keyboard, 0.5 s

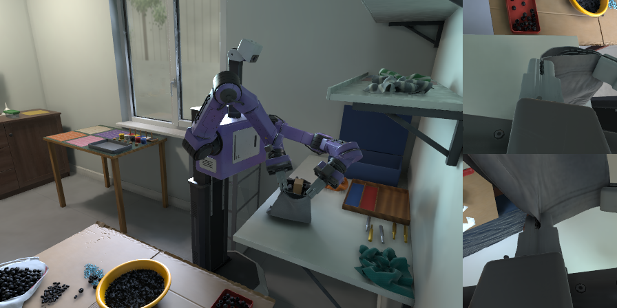R 205 463 953, 10 62 -78, 93 -33 -15, 4. L 292 461 903, -70 63 -34, -62 -31 72, 2. Base. Camera 651, 1 33 94, 100 -2 0

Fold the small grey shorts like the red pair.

R> d12 r69 k10 j6 x4 L> d11 r69 s1 k10 j5 x2
